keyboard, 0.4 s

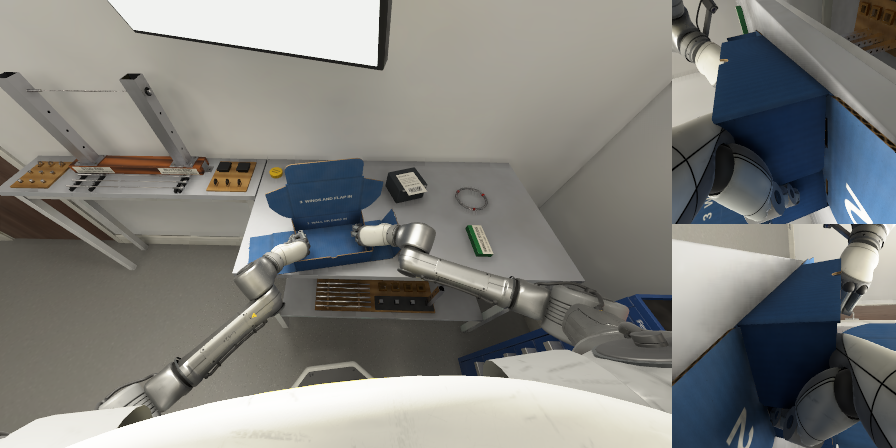R 99 687 481, -10 67 74, -99 1 -14, 0, tips 18 47 131, 23 60 134, 7 61 133, -11 60 131. L -134 662 447, -15 40 91, -99 0 -16, 0, tips 17 -43 134, 18 -55 135, 7 -48 68, -11 -47 60. Base. Head -6 53. Camera 1489, 0 80 60, 100 0 0

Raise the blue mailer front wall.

R> a1 f4 i2 q1 thumb -1 -9 7 index 1 6 4 middle 0 3 2 ring 0 1 0
